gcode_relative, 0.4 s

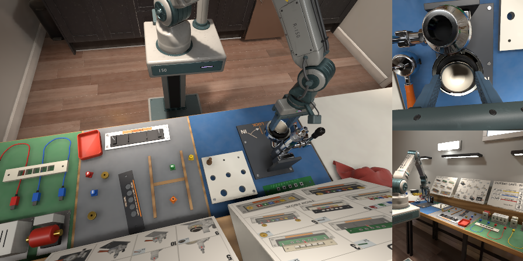R 537 323 148, 8 1 -100, 3 -100 0, 55. Base. Camera 826 -71 707, -48 14 -87, 18 98 6

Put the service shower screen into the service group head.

G91 G1 X1.7 Y0.5 Z-4.7 A0.2 B2.1 C0.4 S45.5
